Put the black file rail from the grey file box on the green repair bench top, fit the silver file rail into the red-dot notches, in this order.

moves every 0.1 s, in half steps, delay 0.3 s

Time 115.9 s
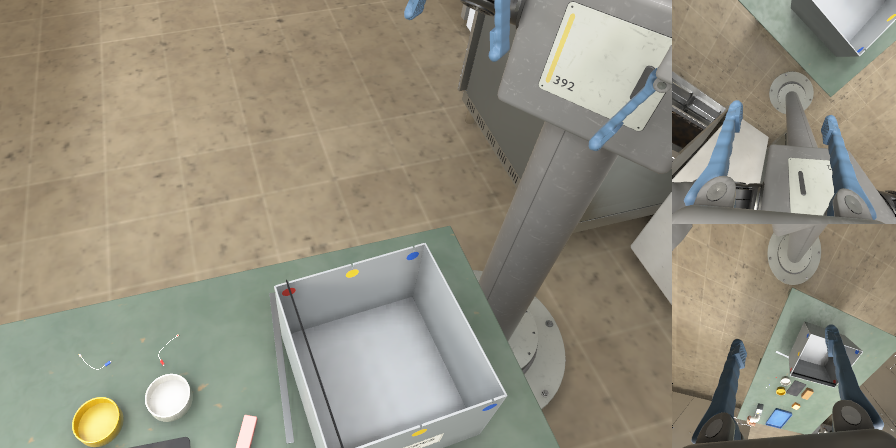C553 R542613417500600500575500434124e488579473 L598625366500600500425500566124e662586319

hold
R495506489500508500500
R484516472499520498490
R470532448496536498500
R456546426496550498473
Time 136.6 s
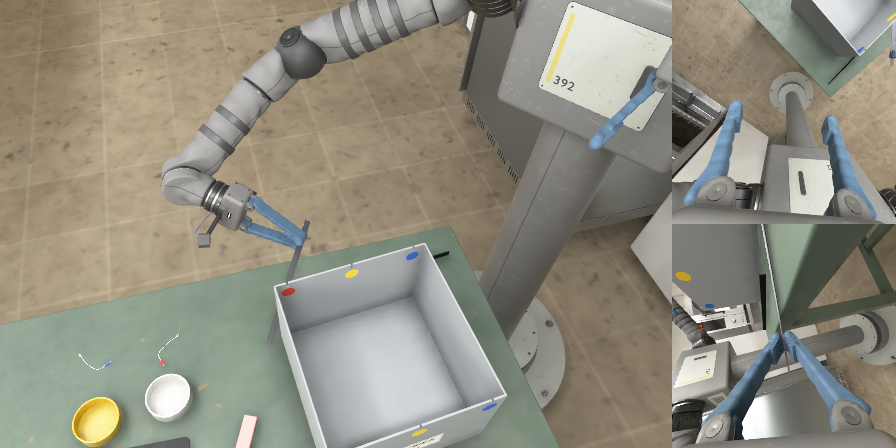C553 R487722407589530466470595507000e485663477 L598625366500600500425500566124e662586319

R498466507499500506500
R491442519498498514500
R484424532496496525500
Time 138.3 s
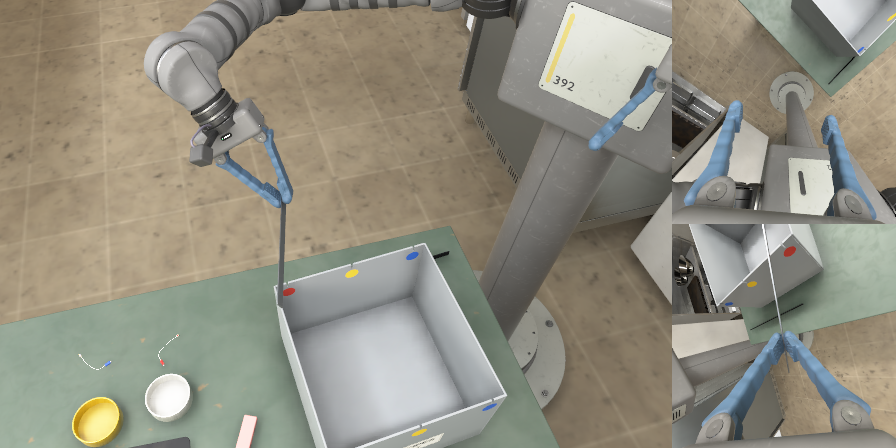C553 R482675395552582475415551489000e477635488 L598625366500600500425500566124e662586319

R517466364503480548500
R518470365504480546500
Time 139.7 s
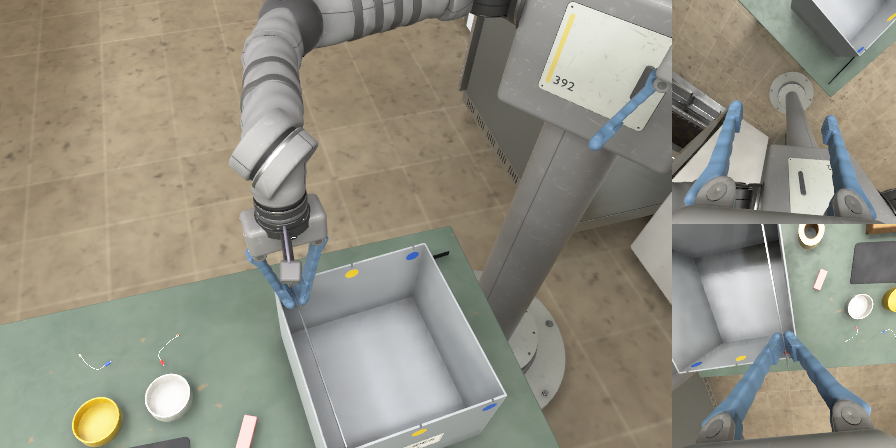C553 R488674348504599487406500467000e484623439 L598625366500600500425500566124e662586319

R500508500
R500516497
R500524497
R500526497
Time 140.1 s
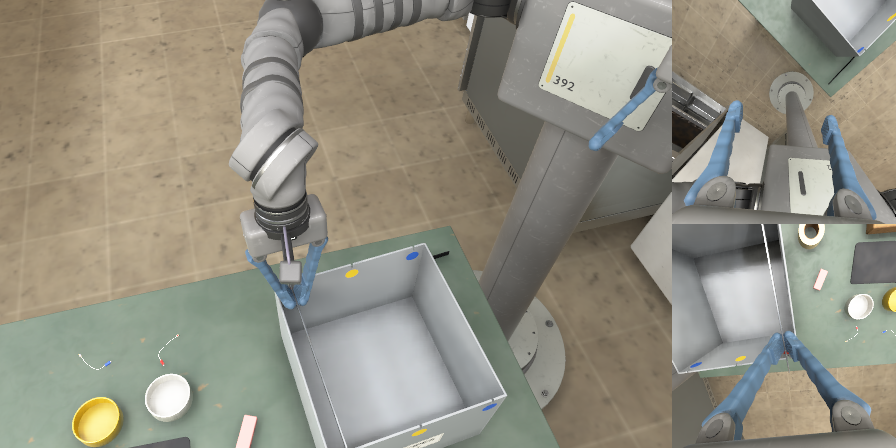C553 R488674348505599487406500467000e484623439 L598625366500600500425500566124e662586319

R500524497
R499520498
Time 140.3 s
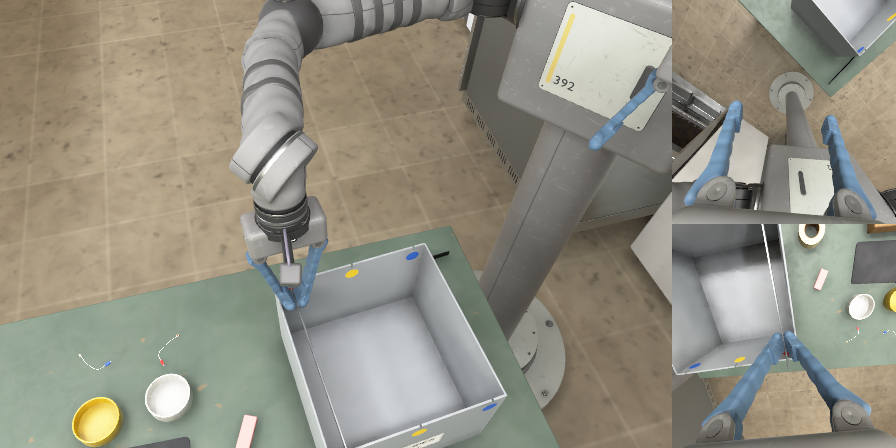C553 R488675348505599487406500467000e484624439 L598625366500600500425500566124e662586319

R499516498
R500516500
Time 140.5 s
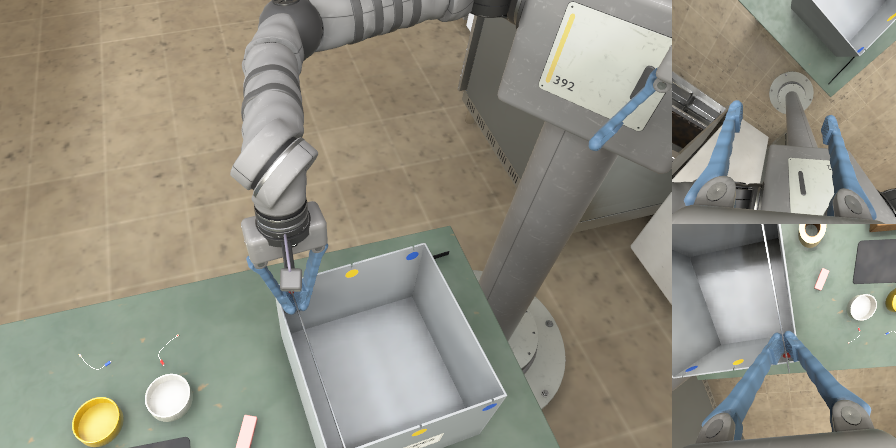C553 R488677348505599487406500467000e484625439 L598625366500600500425500566124e662586319

R500516500
R500516500
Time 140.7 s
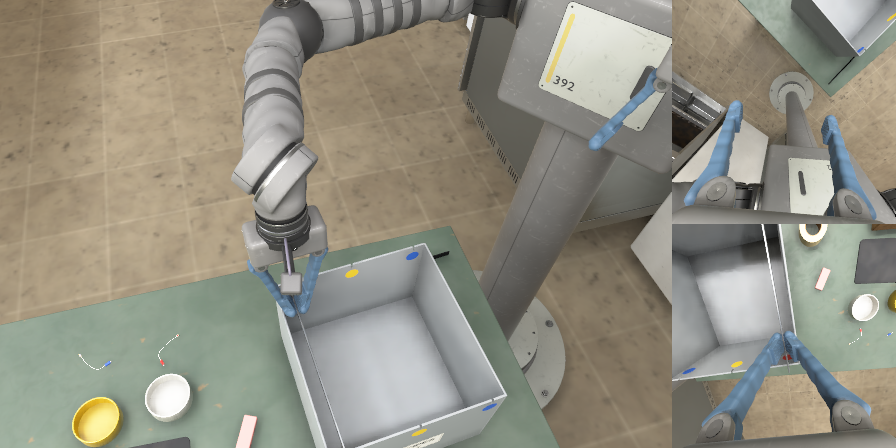C553 R488679347505599487406500467000e484626439 L598625366500600500425500566124e662586319

R500516500
R500514500
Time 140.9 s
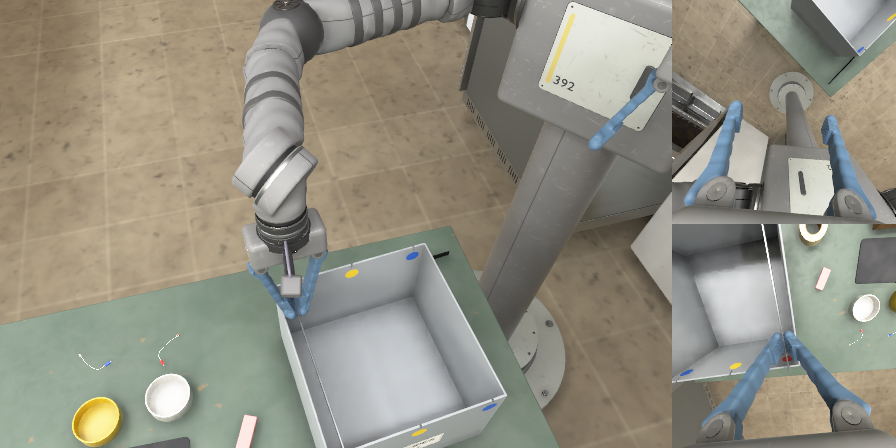C553 R488680347505599487406500467000e484627439 L598625366500600500425500566124e662586319

R500510500
hold
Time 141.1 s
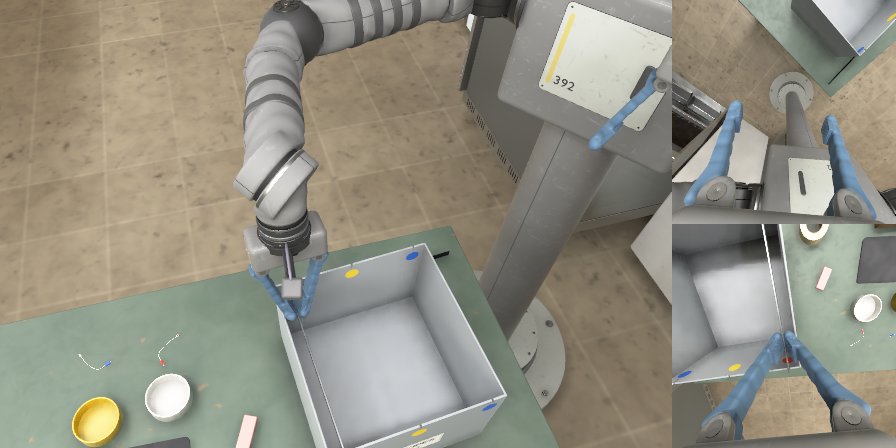C553 R488682347505599487406500467000e484627439 L598625366500600500425500566124e662586319

hold
R501504502502500499510
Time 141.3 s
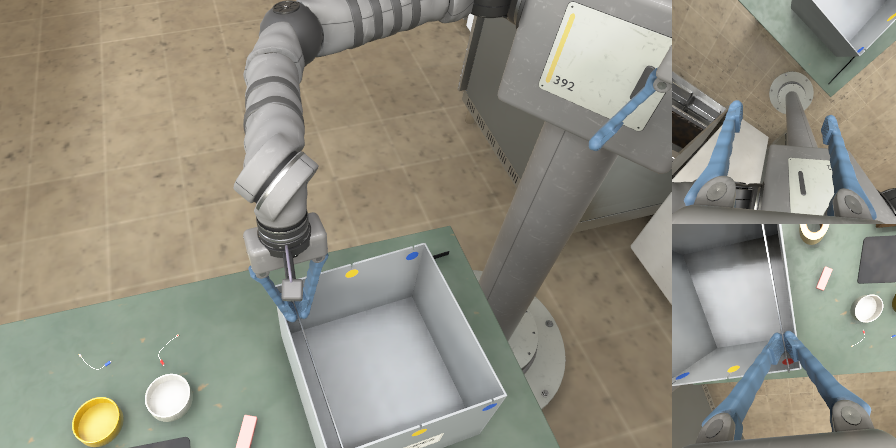C553 R488683347505599486406500467000e484628439 L598625366500600500425500566124e662586319

R503502500
hold
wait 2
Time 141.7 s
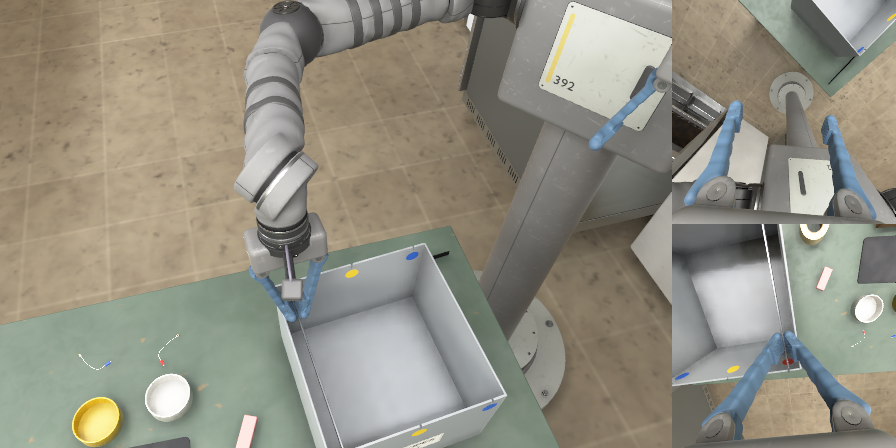C553 R488683347505599486406500467000e484628439 L598625366500600500425500566124e662586319

R500500500500500500492
hold
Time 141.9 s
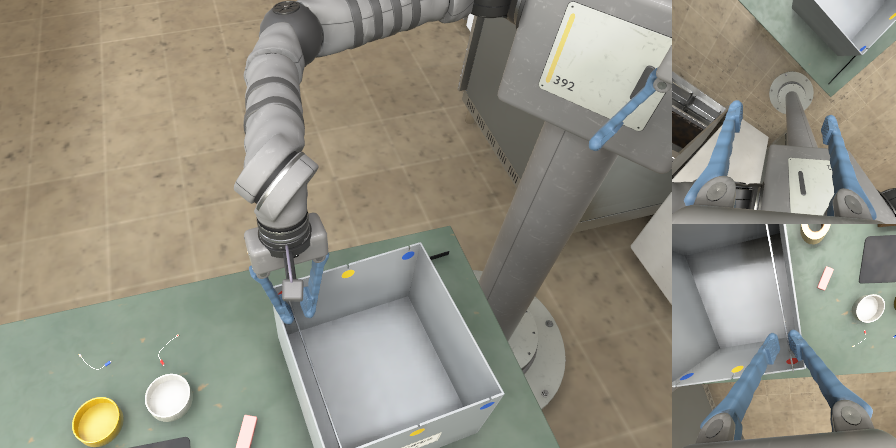C553 R488683348505599486406500467016e484628439 L598625366500600500425500566124e662586319

R500498500
R500490500
R500480500
R500468500
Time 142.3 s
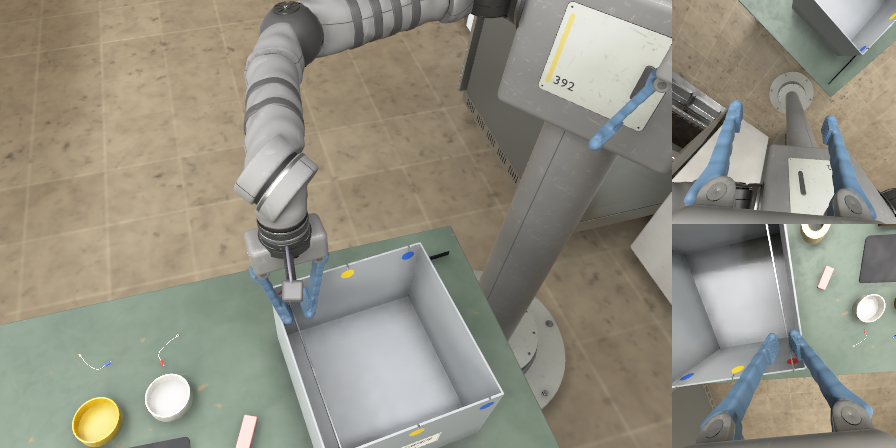C553 R488683348505599487406500467016e484628439 L598625366500600500425500566124e662586319

R502460503e500486500
R506446508
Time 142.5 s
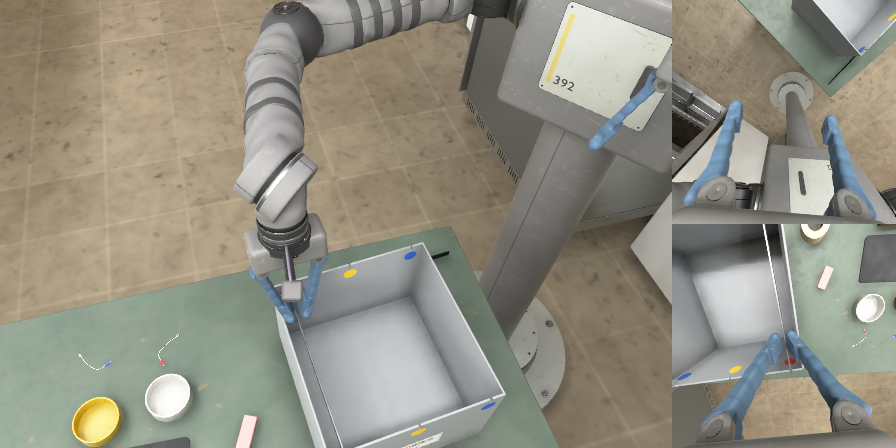C553 R488683348505599487406500467006e484628439 L598625366500600500425500566124e662586319

R510430517
R520416530
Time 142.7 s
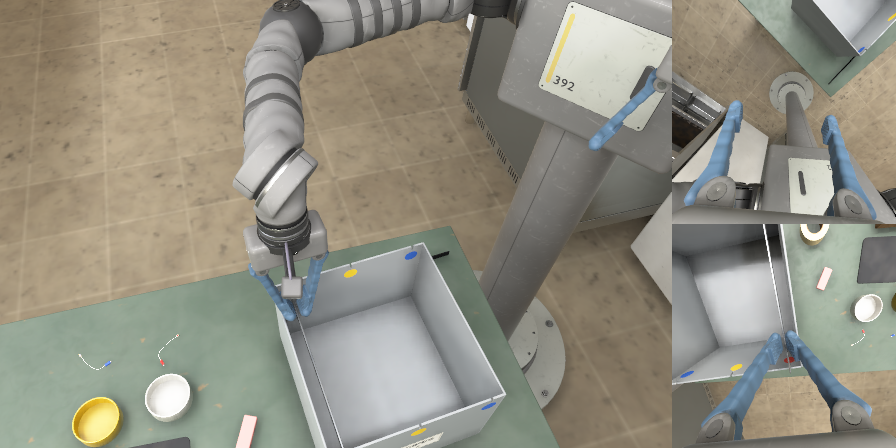C553 R488680347505599486406500467006e484627439 L598625366500600500425500566124e662586319

R527412544
R531420549
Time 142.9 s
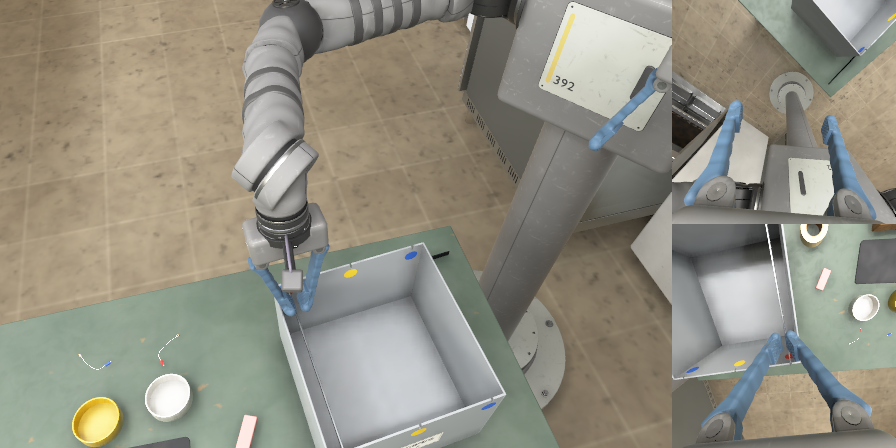C553 R488677348505599487406500467006e484625439 L598625366500600500425500566124e662586319

R530436548
R522460534
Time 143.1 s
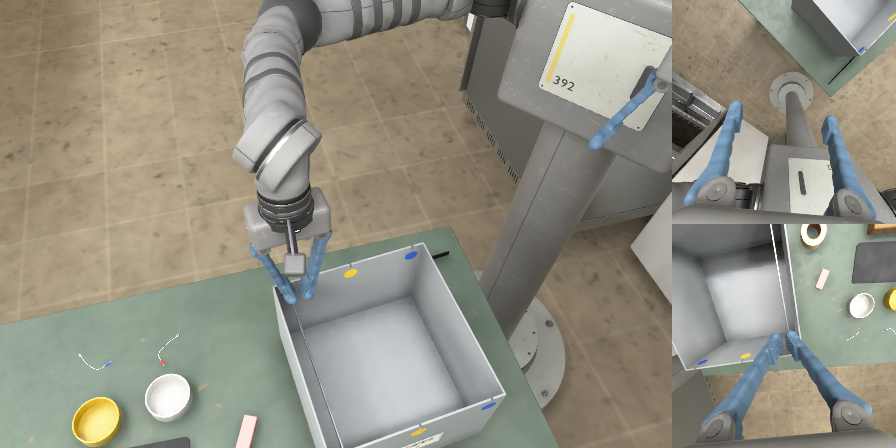C553 R490670350505599486406500467006e483622441 L598625366500600500425500566124e662586319

R511480519
hold
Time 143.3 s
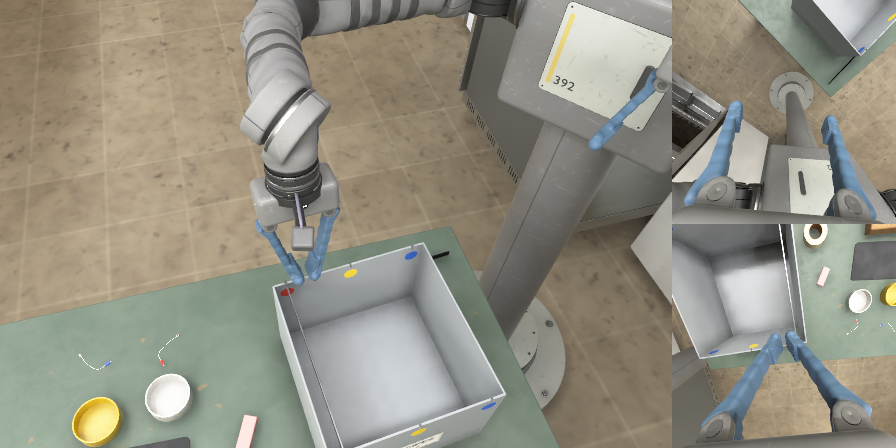C553 R492663354505599486405500467006e482618444 L598625366500600500425500566124e662586319

hold
hold
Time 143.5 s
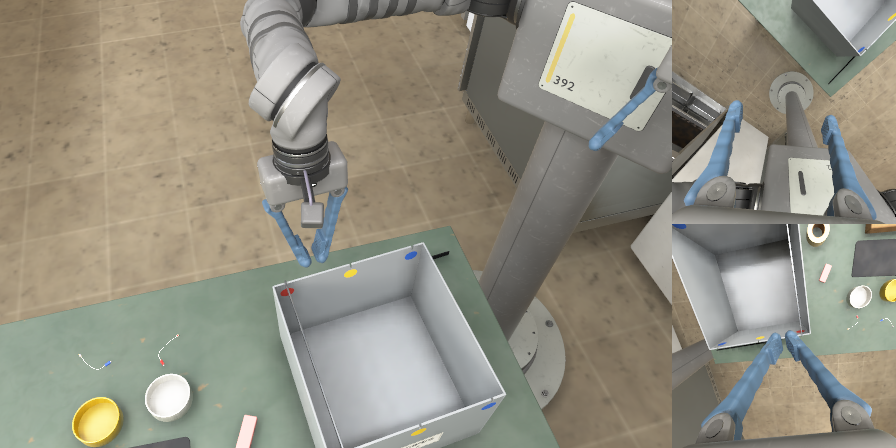C553 R494659357505599486406500467006e481616446 L598625366500600500425500566124e662586319

hold
hold
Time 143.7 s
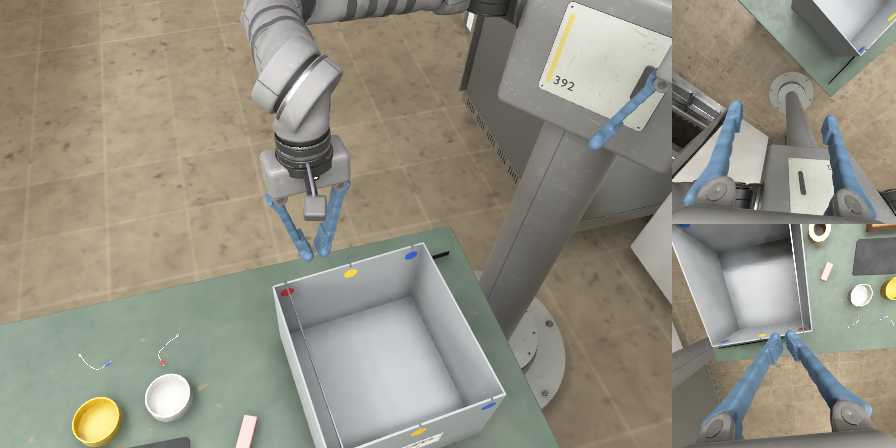C553 R495658358505599486406500467006e481616447 L598625366500600500425500566124e662586319

hold
hold
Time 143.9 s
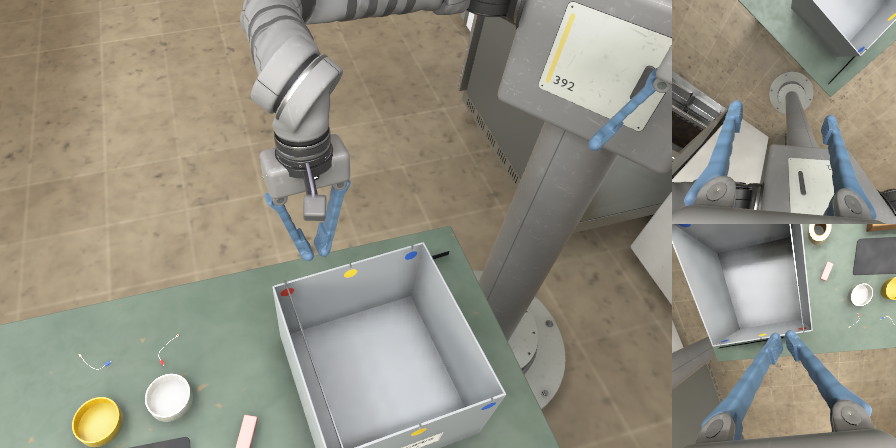C553 R495658358505599487406500467006e481616447 L598625366500600500425500566124e662586319

hold
hold
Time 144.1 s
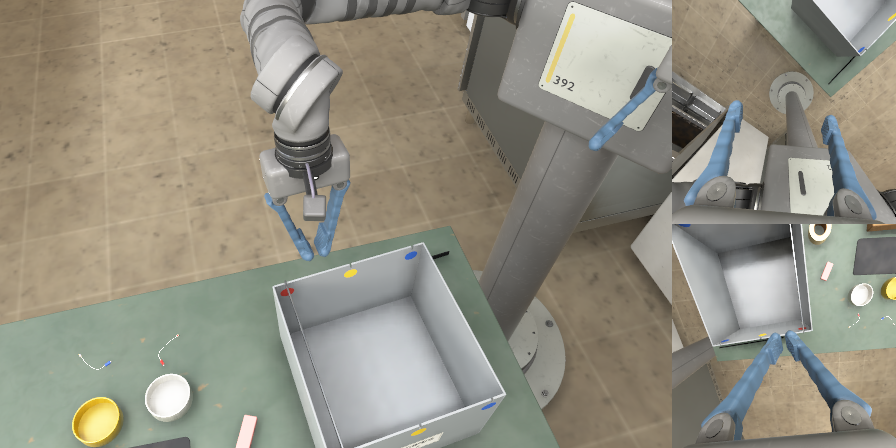C553 R495658358505599487406500467006e481616447 L598625366500600500425500566124e662586319

hold
hold
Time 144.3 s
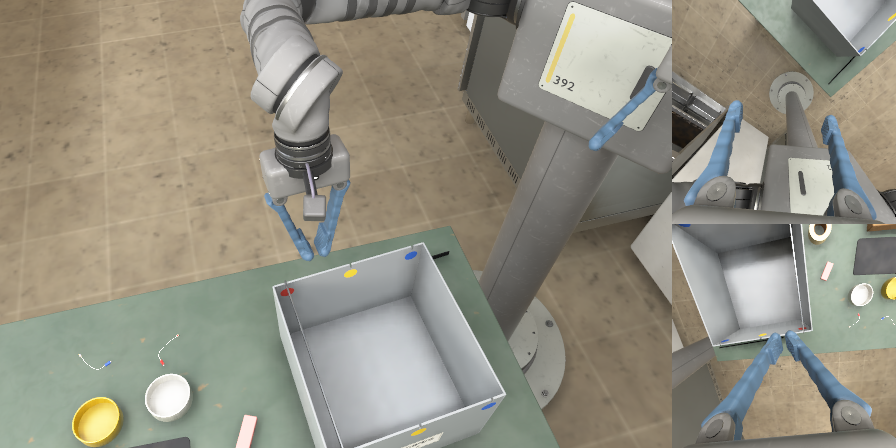C553 R495658358505599487406500467006e481616447 L598625366500600500425500566124e662586319

hold
hold
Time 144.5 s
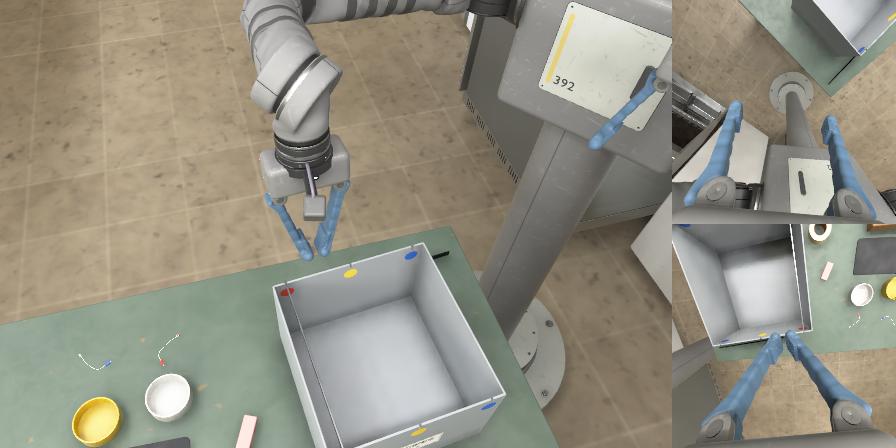C553 R495658358505599487406500467006e481616447 L598625366500600500425500566124e662586319

done
